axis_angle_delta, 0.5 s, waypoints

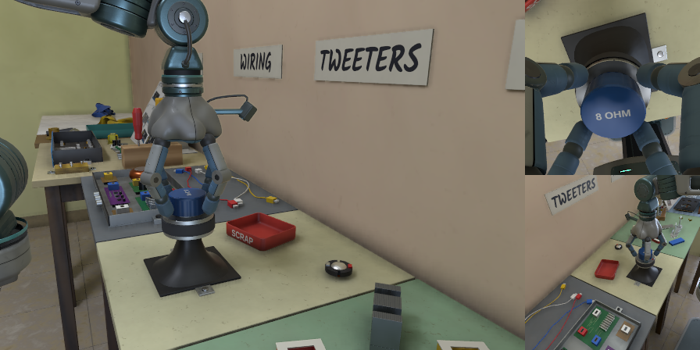R 481 82 124, 1 0 -100, -81 -59 -1, 68, tips 0 -44 157, 43 0 157, 0 43 157, -43 0 157. Base. Camera 381 -520 318, 34 91 -25, 94 -35 1

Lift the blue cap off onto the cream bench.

position: 0.0 0.0 0.0; rotation: 0.00 0.01 -1.00 30.4; gripper: 6.8; thumb: 0.0 0.0 0.0; index: 0.0 0.0 0.0; middle: 0.0 0.0 0.0; ring: 0.0 0.0 0.0
base: 0.0 0.0 0.0
